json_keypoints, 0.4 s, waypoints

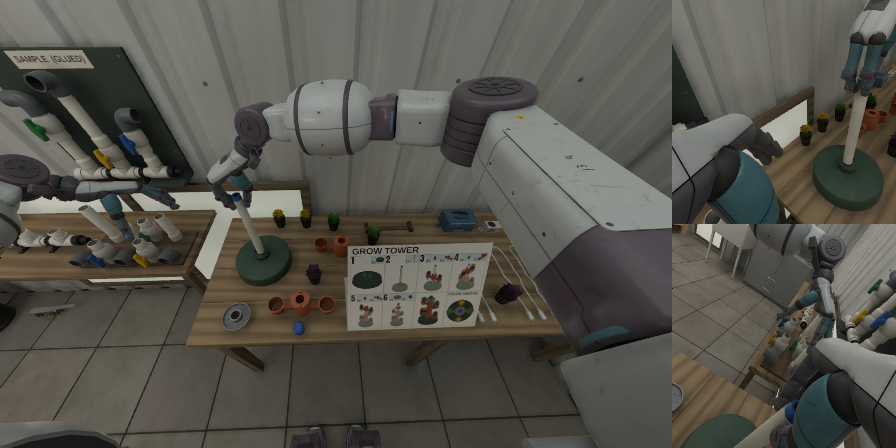R 626 265 331, 0 -1 -100, 2 100 -1, 16, tips 21 38 153, 30 75 155, 6 75 154. L 613 539 282, -21 -38 -90, -87 50 0, 119, tips 22 14 152, 30 -130 154, 6 -130 154. Base. Camera 133 -3 785, 66 -2 -75, -4 -100 0
{"right": {"points": [626.0, 266.2, 450.8, 625.2, 247.1, 331.0, 626.0, 283.2, 330.7], "thumb": [20.6, 38.3, 153.0], "index": [30.4, 74.7, 154.6], "middle": [6.3, 74.9, 153.8]}, "left": {"points": [638.9, 584.1, 390.4, 553.1, 573.9, 282.0, 673.4, 504.3, 282.4], "thumb": [21.5, 13.7, 151.9], "index": [29.9, -129.7, 153.6], "middle": [5.8, -130.2, 154.5]}, "base": [0.0, 0.0, 0.000]}

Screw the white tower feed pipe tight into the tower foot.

{"right": {"points": [626.2, 266.9, 450.9, 620.7, 257.0, 331.0, 631.2, 275.6, 330.9], "thumb": [25.6, 62.2, 145.0], "index": [29.3, 58.3, 148.8], "middle": [5.8, 69.6, 151.3]}, "left": {"points": [639.1, 584.5, 390.2, 553.2, 574.3, 281.8, 673.5, 504.7, 282.1]}, "base": [0.0, -0.1, 0.000]}
